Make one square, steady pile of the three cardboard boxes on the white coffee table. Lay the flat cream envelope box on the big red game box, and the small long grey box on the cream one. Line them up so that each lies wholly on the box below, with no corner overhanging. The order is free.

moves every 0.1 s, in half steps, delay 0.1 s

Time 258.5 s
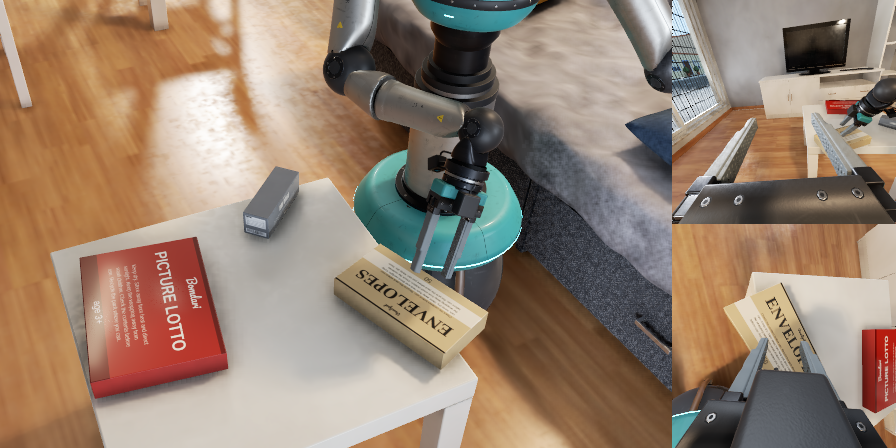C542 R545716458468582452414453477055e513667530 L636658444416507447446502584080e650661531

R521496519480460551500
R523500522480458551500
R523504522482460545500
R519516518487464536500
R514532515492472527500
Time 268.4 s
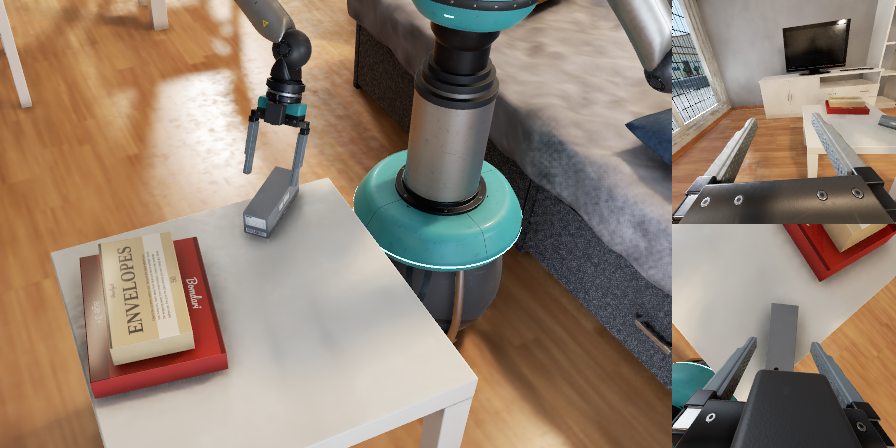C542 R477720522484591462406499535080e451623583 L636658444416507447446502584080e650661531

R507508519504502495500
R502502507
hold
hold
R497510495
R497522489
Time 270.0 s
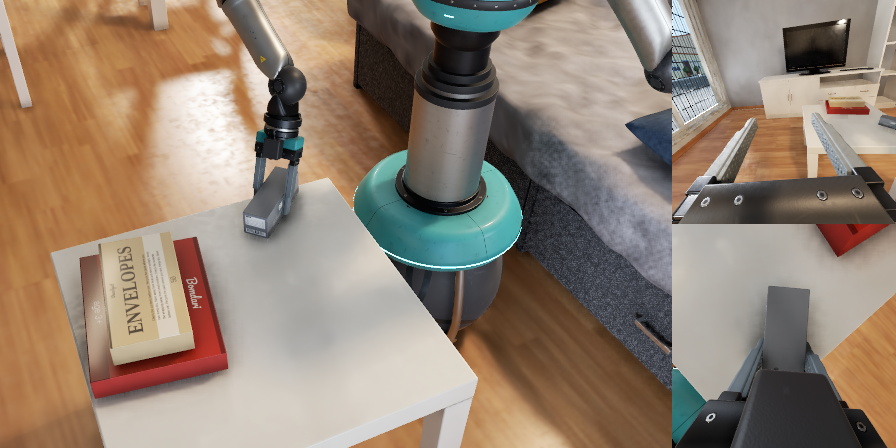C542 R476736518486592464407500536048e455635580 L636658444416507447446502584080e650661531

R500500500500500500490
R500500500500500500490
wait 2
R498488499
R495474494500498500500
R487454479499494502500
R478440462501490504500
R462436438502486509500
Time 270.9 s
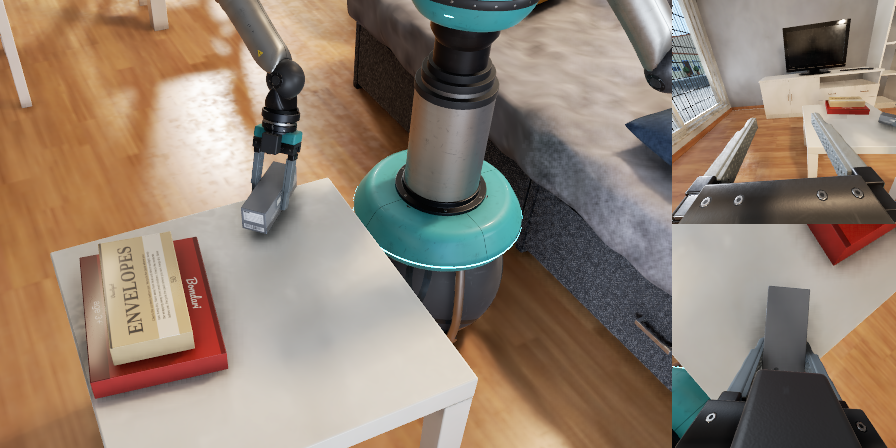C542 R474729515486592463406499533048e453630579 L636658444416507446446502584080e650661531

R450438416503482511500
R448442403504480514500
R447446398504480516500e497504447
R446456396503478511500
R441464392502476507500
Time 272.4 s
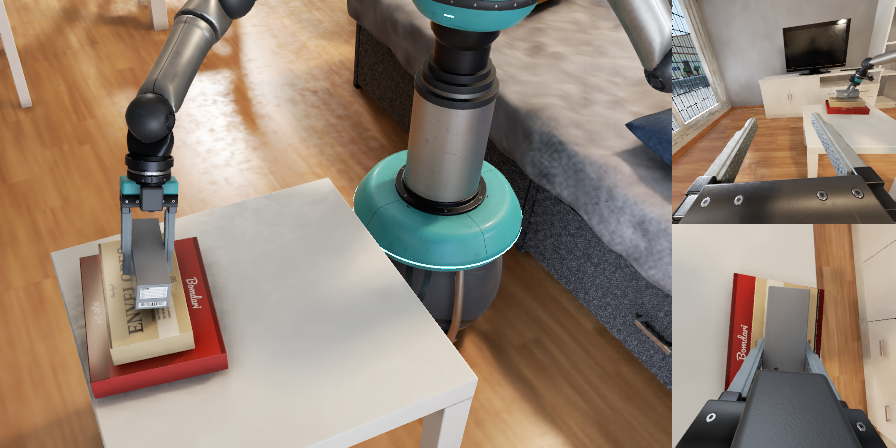C542 R433712449494590457406480472048e464636532 L636658444416507446446502584080e650661531

R499516502
R499512502
hold
R500502500
hold
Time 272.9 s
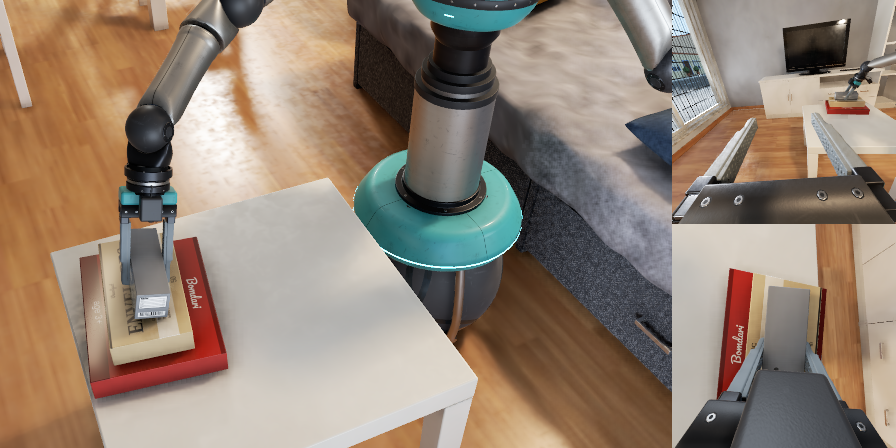C542 R433715449493590457406479472048e465637531 L636658444416507446446502584080e650661531

hold
R500502500502500501516
hold
hold
hold
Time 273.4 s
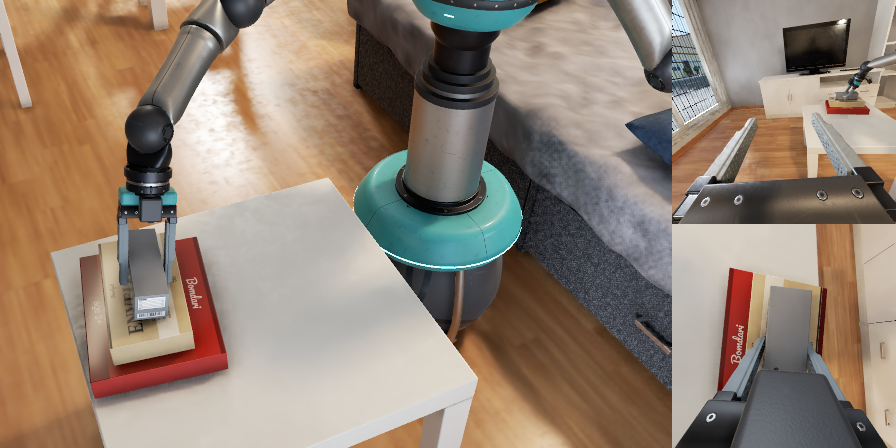C542 R433715449493590457406479472064e466637531 L636658444416507446446502584080e650661531

R500498500500500500516
R500488500
R499474502
R498456506
R496442513
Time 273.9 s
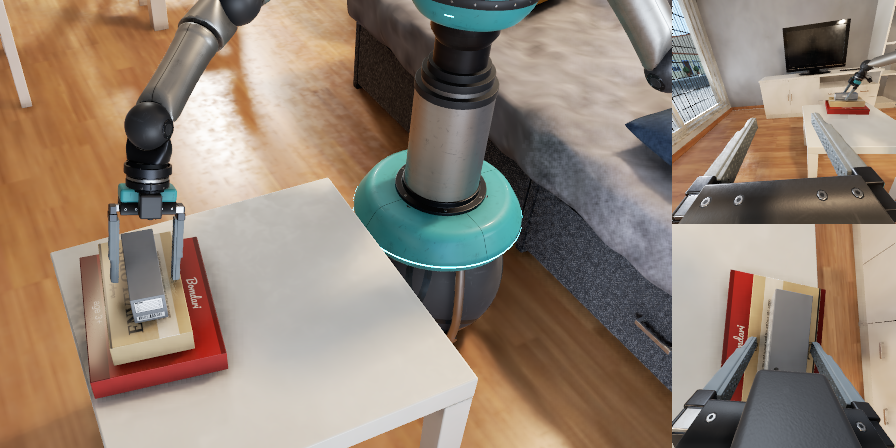C542 R433711449493590458406479472080e462635534 L636658444416507447446502584080e650661531

R492436533
R488440555
R482448572e456460583
R483456578
R487468565
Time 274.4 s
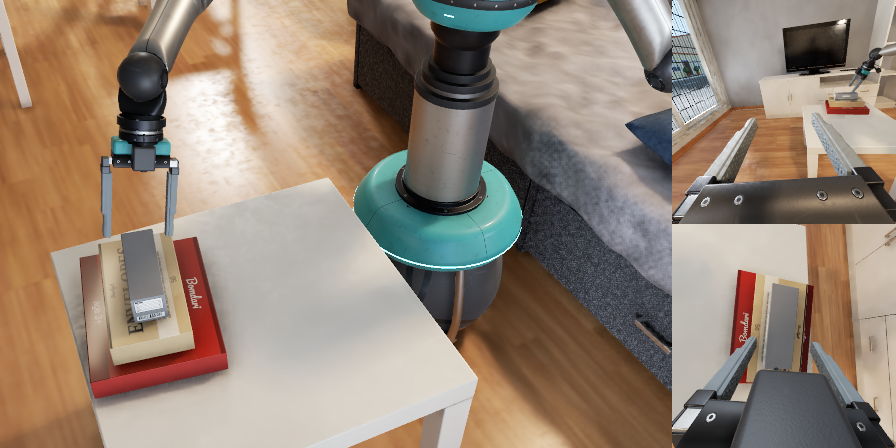C542 R430696462492590457406479472080e451626553 L636658444416507447447502584080e650662531

R491478543
R496490520
hold
hold
R500500500
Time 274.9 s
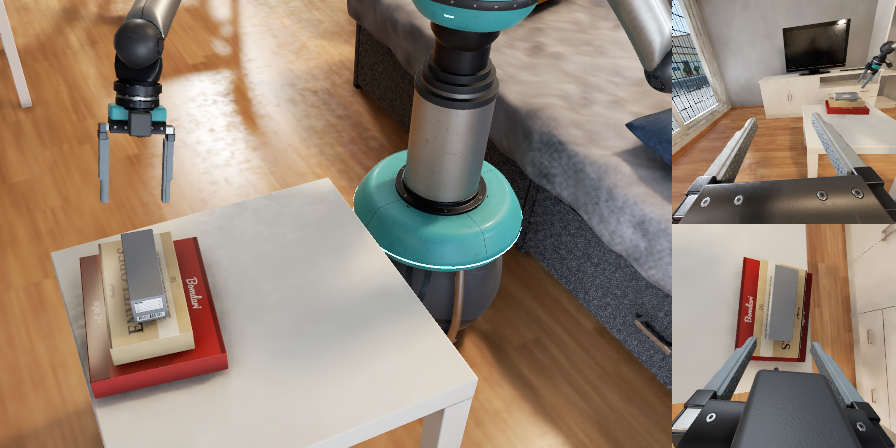C542 R428691470493590457406479472080e450623559 L636658444416507447447502584080e650661531

hold
hold
hold
hold
hold
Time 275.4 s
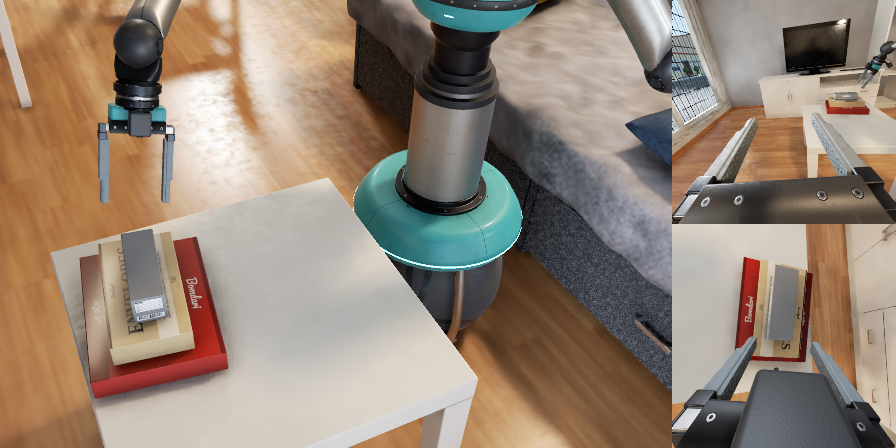C542 R428691470493590457406479471080e450623559 L636658444416507447446502584080e650661531

hold
hold
hold
hold
hold
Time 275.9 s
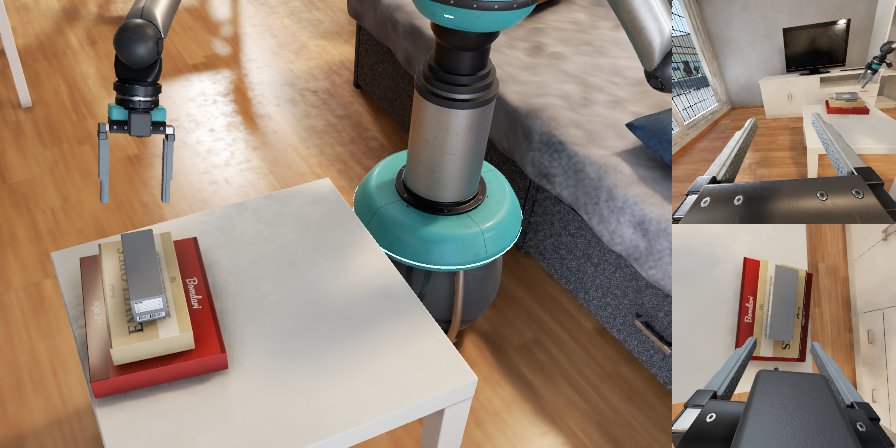C542 R428691470493590457406479471080e450623559 L636658444416507447446502584080e650661531

done
